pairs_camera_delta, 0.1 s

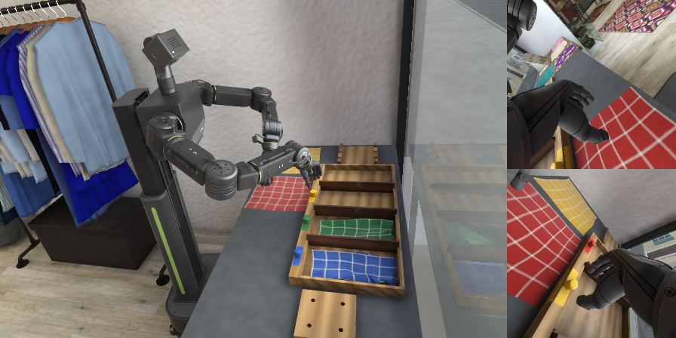R 218 48 1344, 31 86 42, 35 -51 79, 44, tips 12 11 105, 18 67 106, 3 67 105, -11 68 102, -23 70 92. L 52 40 1410, 15 86 49, 36 -51 78, 58, tips 12 -4 105, 18 -75 106, 3 -74 105, -10 -74 103, -23 -73 92. Base. Camera 844, -15 -86 -49

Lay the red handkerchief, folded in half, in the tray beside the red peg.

R: position x=+0 y=+1 z=-1 rotation rx=+0.2 ry=+0.0 rz=+0.0 grip=+1 thumb thumb_x=+0 thumb_y=+0 thumb_z=+0 index index_x=+0 index_y=+0 index_z=+0 middle middle_x=+0 middle_y=-1 middle_z=+0 ring ring_x=+0 ring_y=+0 ring_z=+0 little little_x=+0 little_y=-1 little_z=+0 | L: position x=+0 y=+1 z=-1 rotation rx=+0.2 ry=+0.0 rz=+0.0 index index_x=+0 index_y=+0 index_z=+0 middle middle_x=+0 middle_y=+0 middle_z=+0 ring ring_x=+0 ring_y=+0 ring_z=+0 little little_x=-1 little_y=-3 little_z=-1 | base forward=-33 left=+22 turn_left=+2.9
